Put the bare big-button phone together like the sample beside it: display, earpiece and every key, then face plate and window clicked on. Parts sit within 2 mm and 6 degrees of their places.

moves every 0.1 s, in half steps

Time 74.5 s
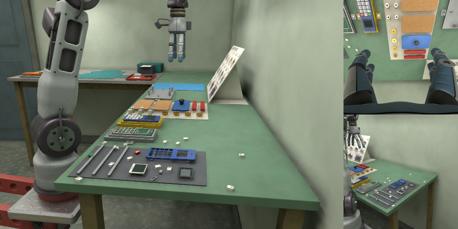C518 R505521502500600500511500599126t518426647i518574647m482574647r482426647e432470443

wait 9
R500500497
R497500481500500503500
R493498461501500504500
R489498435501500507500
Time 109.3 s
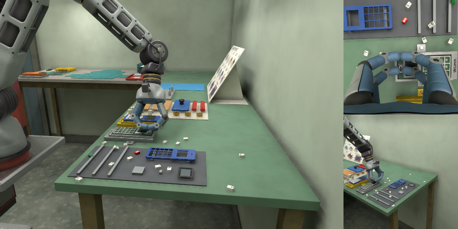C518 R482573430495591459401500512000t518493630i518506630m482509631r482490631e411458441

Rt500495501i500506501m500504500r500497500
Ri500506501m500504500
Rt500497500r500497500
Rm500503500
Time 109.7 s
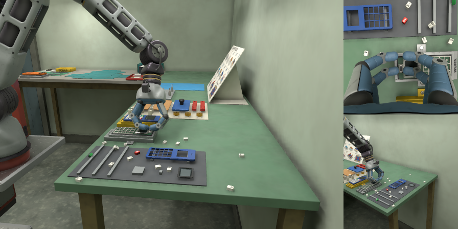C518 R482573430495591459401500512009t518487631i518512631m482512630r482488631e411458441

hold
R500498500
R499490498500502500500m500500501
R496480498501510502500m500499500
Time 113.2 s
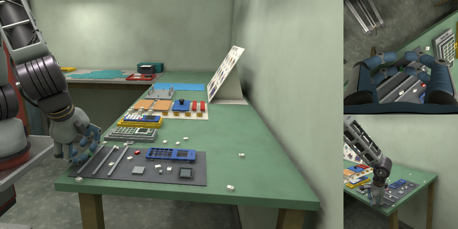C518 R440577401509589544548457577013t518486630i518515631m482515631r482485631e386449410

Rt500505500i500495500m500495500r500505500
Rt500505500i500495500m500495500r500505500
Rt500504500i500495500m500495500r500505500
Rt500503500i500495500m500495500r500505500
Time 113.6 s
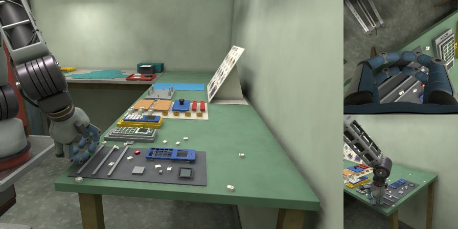C518 R440577401509589544548457577002t518491630i518509631m482510631r482490631e386449410

Rt500503501i500495500m500499500r500501500
Rt500504500i500496500m500500499r500500499
Rt500500499i500498498m500496497r500504497
R500498500t500500498i500497497m500495497r500505497
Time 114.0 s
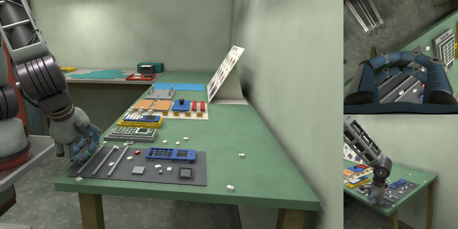C518 R440577401509589544548457577000t518493631i518507631m482510631r482490631e386449410

R500496500
R500490500
R500482500
R500480500
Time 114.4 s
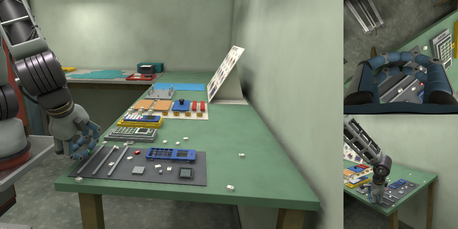C518 R440574401509589544548457577000t518493630i518506630m482510631r482490631e384448411

hold
hold
hold
R505484509501512507500
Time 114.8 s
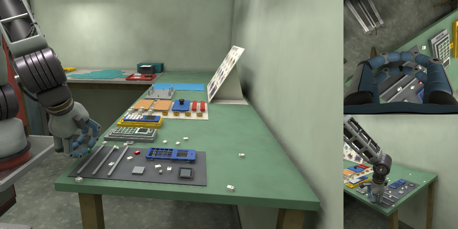C518 R440573401509589544549458576000t518493630i518506630m482510631r482490631e384448412

R514468522502526514500
R529464549503540521500
R544474573507550526500
R559484597511556528500
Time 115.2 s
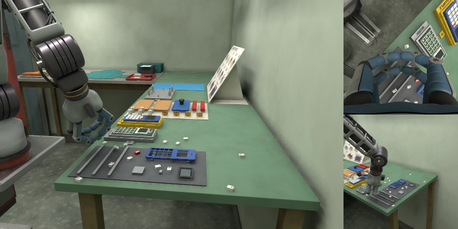C518 R447567413507589544576466556000t518493630i518506630m482510631r482490631e381447418

R567490609514558528500
R570494612517558525500
R567496606521558524500
R559498589524558522500
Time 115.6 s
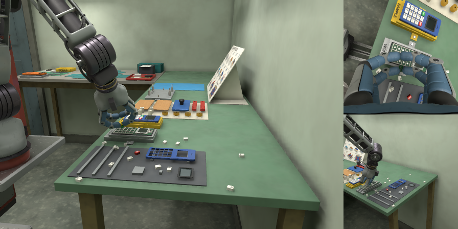C518 R461566435510586551596479516000t518493630i518506630m482510631r482490631e387447422

R549500569524556519500
R532506544519542513500
R518512521514526507500
R507508508507512502500
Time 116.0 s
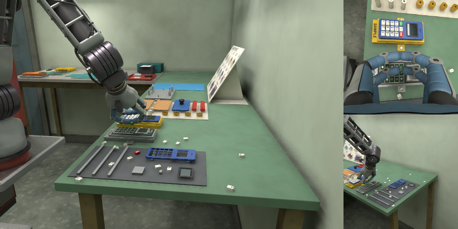C518 R467567443517580557599487489000t518493630i518506630m482510631r482490631e392449423

hold
hold
hold
R507504502502500514500
R514510504504500529500
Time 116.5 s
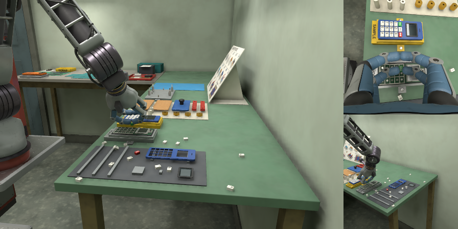C518 R467567444517580557599488488000t518493630i518506630m482510631r482490631e393449423

R511514504504500523500
R503514500
R500512500
R500510500
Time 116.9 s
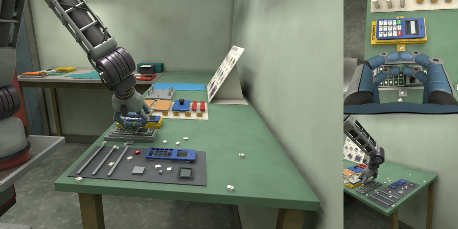C518 R469570444507581559599501488000t518493630i518506630m482510631r482490631e400452422

R500504500
hold
hold
hold
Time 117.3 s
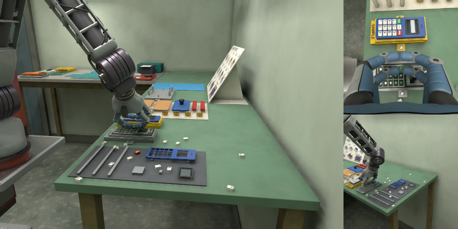C518 R469571444507581559599501488000t518493630i518506630m482510631r482490631e400452422

Rt500500499i500499499
Rt500497500i500503500m500499498r500501498
Rt500495501i500507501m500502499r500497499
Rt500494501i500508501m500504500r500496500
Rm500504500
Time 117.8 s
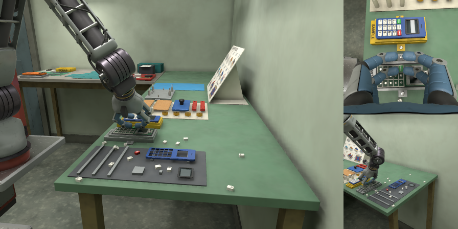C518 R469571444507581559599500488010t518487630i518512631m482513631r482487630e400452422

Rt500498500m500502500
Ri500501500r500499500
hold
R499494498498496501500
R499482498498492501500
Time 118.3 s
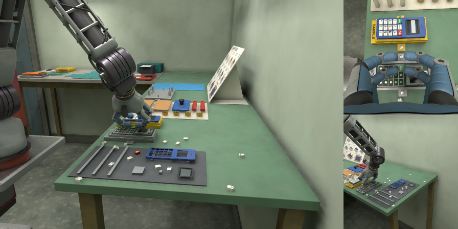C518 R469570444506581558599501489013t518486630i518514631m482514630r482486631e400452422

R496476483497474500500
R489478454496446498500
R484488424494426500500
R479494399492420499500
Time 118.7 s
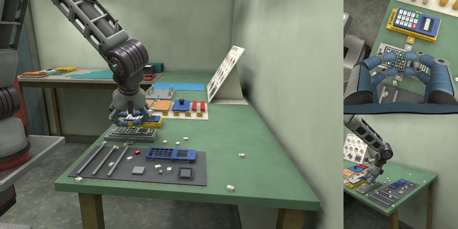C518 R466566435488582555598500522013t518486630i518514631m482514630r482486631e403454419

R478500382493420498500
R478502376493418498500
R478504376493418495500
R479502378493418495500
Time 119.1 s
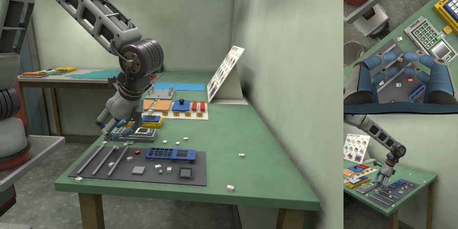C518 R460566407461586534565499576013t518486630i518514631m482514630r482486631e411458413

R481506389495418494500
R486516407495418494500
R489520435496430495500
R495524467497452497500
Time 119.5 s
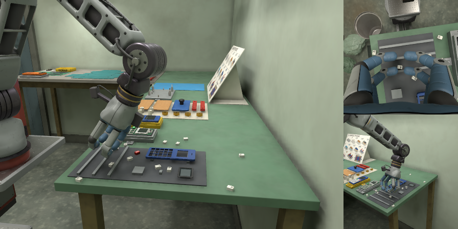C518 R457569390454588511522499597013t518486630i518514631m482514630r482486631e413460410

R498520489499474498500
R500512497
hold
hold
hold
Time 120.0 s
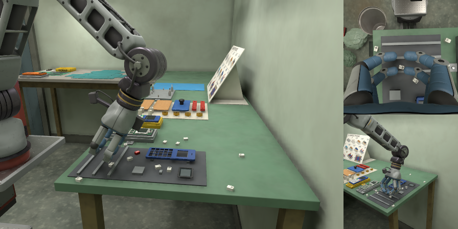C518 R457571388453588506511500599013t518486630i518514631m482514630r482486631e414461411

R500510500t500497500i500503500m500504500r500497500
R500520500500498503500i500504500r500496500
R500524500t500497500r500497500
R500520500500500500500
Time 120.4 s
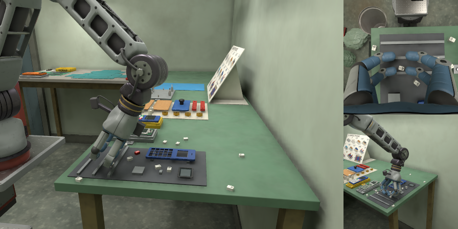C518 R457575388452588505510500599019t518483630i518518631m482518630r482483631e416462410

R500514500
R500510500
hold
hold
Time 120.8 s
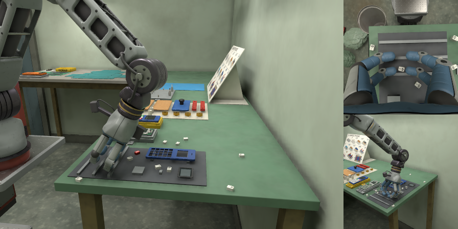C518 R457577388453588505511500599020t518482630i518518631m482518631r482482631e417463410

hold
Rt500505500i500496500m500497500r500504500
Rt500506500i500495500m500495500r500505500
Ri500495500m500495500r500505500
Rt500503500i500495500m500495500r500505500
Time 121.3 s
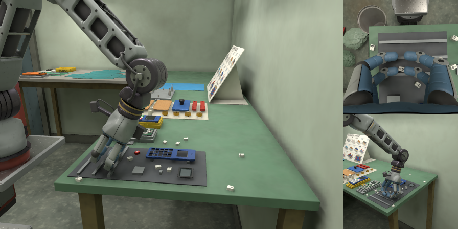C518 R457577388453588505511500599009t518488630i518513631m482513631r482487631e417463410

Rt500503500i500495500m500495500r500505500
Ri500495500m500495500r500505500
Rt500503500i500495499m500500499r500500499
Rt500504500i500495500m500500499
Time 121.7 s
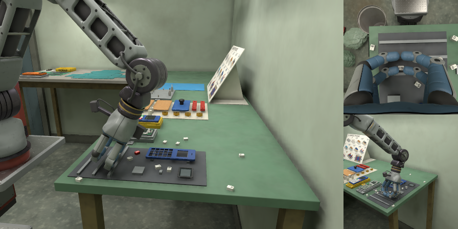C518 R457577388453588505511500599002t518491630i518508631m482512632r482488632e417463410

Rt500504500i500496500
Rt500504500
R500498500t500500499i500497498m500496498r500504498
R500494500t500500498i500497497
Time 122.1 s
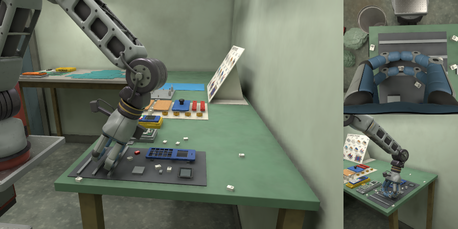C518 R457577388453588505511500599000t518493631i518506631m482513631r482488631e417463410

R500488500t500501498i500496497m500495498r500506498
R500482500
R500484500
R500490500r500505498
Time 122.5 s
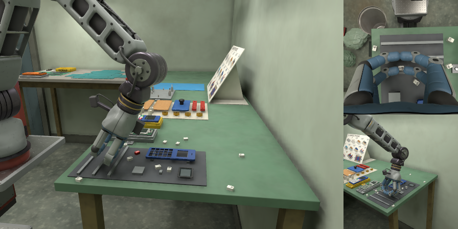C518 R457574388453588505511500599000t518493630i518505630m482513631r482489631e415462411

hold
hold
hold
R500486506
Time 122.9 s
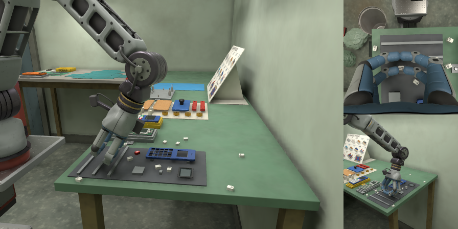C518 R457573388452588505511500599000t518493630i518505630m482513631r482488631e415462411

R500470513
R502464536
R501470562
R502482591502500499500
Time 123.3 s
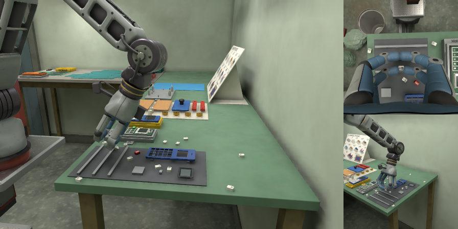C518 R457566398453588505511500599000t518493630i518505630m482513631r482488631e412459415

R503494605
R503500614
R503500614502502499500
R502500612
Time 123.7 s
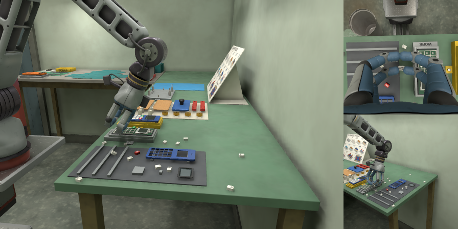C518 R458566418453588505511500599000t518493630i518505630m482513631r482488631e410457424

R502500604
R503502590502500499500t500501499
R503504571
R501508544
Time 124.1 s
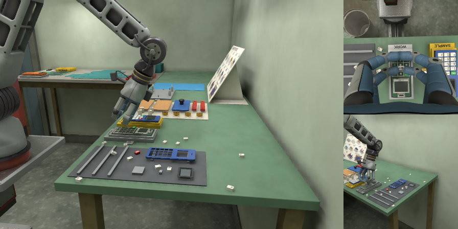C518 R458567438454589506511499599000t518492630i518505630m482513631r482488631e410456432

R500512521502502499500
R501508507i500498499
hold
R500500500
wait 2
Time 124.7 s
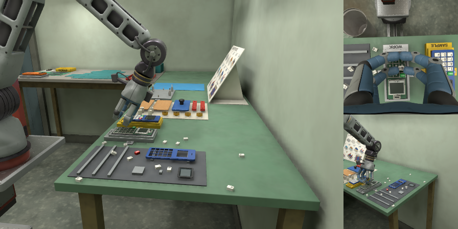C518 R458568440455589507512499599000t518492630i518505630m482513631r482488631e410457433

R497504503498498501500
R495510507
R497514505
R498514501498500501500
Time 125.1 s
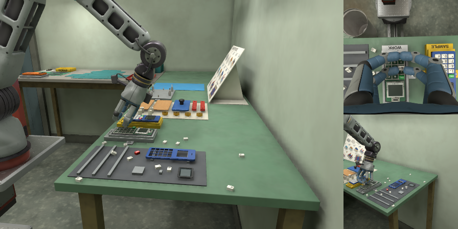C518 R458570441454589506511500599000t518492630i518505630m482513631r482488631e411457434

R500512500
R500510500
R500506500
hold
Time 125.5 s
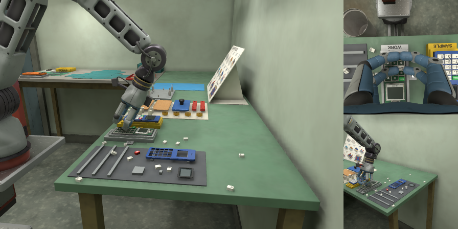C518 R458572441453588505511500599000t518492630i518505630m482513631r482488631e412458434

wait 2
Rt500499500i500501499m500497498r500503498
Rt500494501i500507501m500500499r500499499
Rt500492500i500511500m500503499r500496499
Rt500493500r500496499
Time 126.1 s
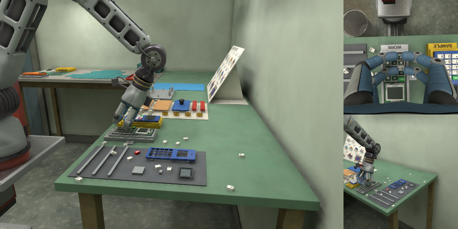C518 R458572441454588505511500599008t518487631i518511630m482513631r482487631e412458434

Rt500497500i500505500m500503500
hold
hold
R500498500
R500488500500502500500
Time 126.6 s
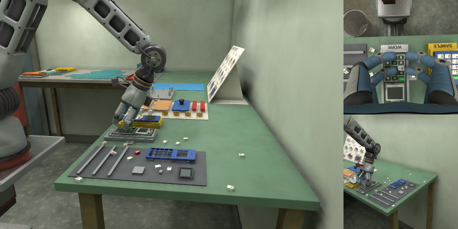C518 R458572441454588505511500599016t518484631i518516630m482516631r482484630e412458434

R503476495500508500500
R513474475500524500500
R528480452500538500500
R541488428500546500500
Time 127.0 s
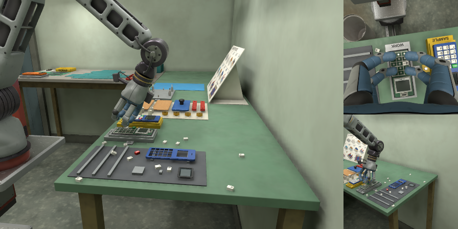C518 R459568438454588510522500597016t518484631i518516630m482516631r482484630e411457430

R551496412500546500500
R556500402500546500500
R557500401500546500500
R559500399500546500500
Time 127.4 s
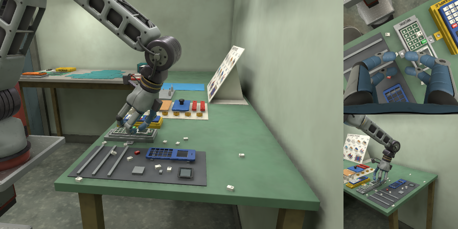C518 R470566420460588525553500585016t518484631i518516630m482516631r482484630e417462418

R557500401500546500500
R557502404500546500500
R554504409500546500500
R547512423499546498500
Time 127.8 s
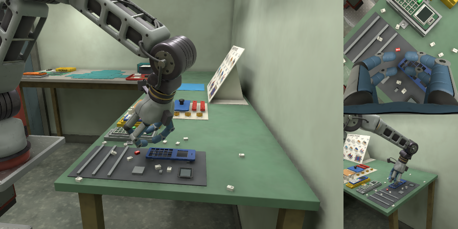C518 R484567398472588538581500559016t518484631i518516630m482516631r482484630e423469405

R537516442499544498500
R522522468500532500500
R510522487500520500500
R502514499
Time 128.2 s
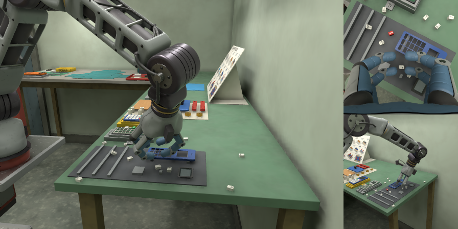C518 R490571390481588544592501538016t518484631i518516630m482516631r482484630e425473399

hold
hold
R500500500
R500502500t500499500i500502500m500502500r500498500
R500510500
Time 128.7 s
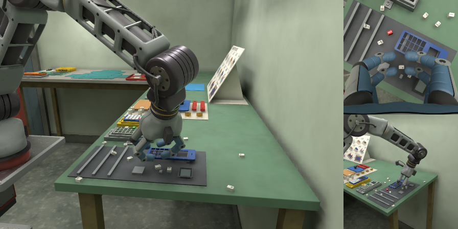C518 R490572390482588544593500537016t518484631i518516630m482516631r482484630e425473399

R501520502501502502500
R501522502t500499500
R500520500
R500512500
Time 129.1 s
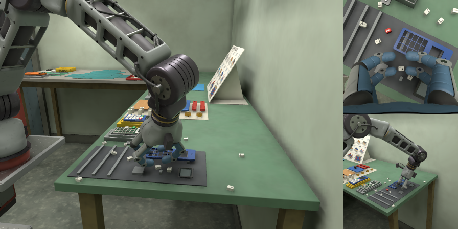C518 R490575390482588544593501537019t518483630i518518630m482518631r482482630e427475398

R500510500
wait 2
R500500500
hold
Rt500502500i500499500m500498500r500501500
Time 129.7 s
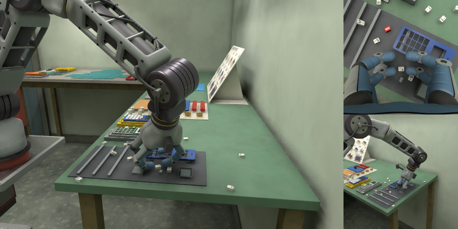C518 R490577390482588544593501537019t518483630i518518630m482518631r482482630e427475398

Rt500505500i500495500m500495500r500505500
Rt500505500
Rt500504500i500495500m500495500r500505500
Rt500503500i500495500m500495500r500505500
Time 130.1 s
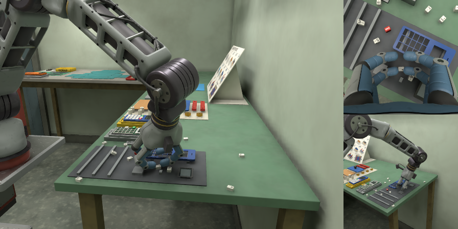C518 R490577390482588544593501537008t518488631i518512630m482512631r482488630e427475398

Rt500503500i500495500m500495500r500505500
Rt500503500i500495500m500500499r500500499
Rt500504500i500495500m500500499r500500499
Rt500504500i500495500
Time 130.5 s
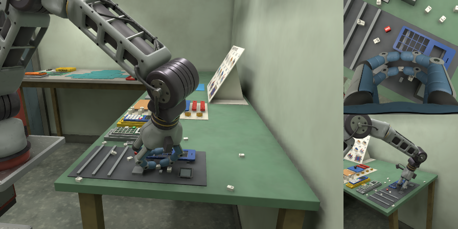C518 R490577390482588544593501537000t518492631i518507631m482512631r482488631e427475398

Rt500504500
R500498500t500500499i500498499m500497499r500502499
R500490500t500500498i500497497m500496498r500504498
R498480501500496500500t500501498i500496497m500495498r500505498
R491462508500480500500t500502499
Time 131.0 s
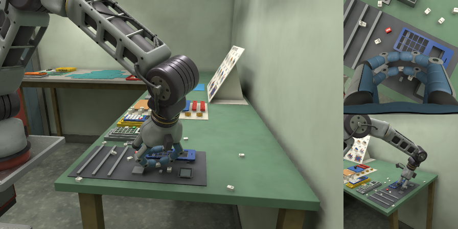C518 R490575390482588544593501537000t518492630i518505630m482512631r482488631e426474398

R480450523500462500500i500497499
R461456552500454500500
R444474580500452500500
R432486598500452500500
